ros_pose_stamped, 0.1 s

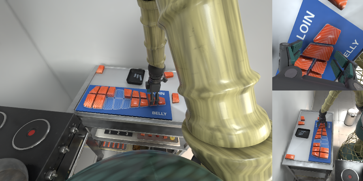R 530 -317 49, 1 -1 -100, -96 29 -1, 96. Base. Head -23 46. Camera 125 -32 617, 64 -27 -72, -39 -92 0
pose: {position: {x: 0.5302, y: -0.3167, z: 0.0490}, orientation: {x: 0.594, y: -0.805, z: 0.005, w: 0.000}}
gripper: {position: 0.0961}
base: {forward: 0.0000, left: 0.0000, turn_left: 0.000}
head: {pan: -0.398, tilt: 0.806}

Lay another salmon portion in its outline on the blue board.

pose: {position: {x: 0.5461, y: -0.3386, z: 0.0738}, orientation: {x: 0.642, y: -0.767, z: 0.005, w: 0.000}}
base: {forward: 0.0001, left: 0.0000, turn_left: 0.000}
head: {pan: -0.400, tilt: 0.806}
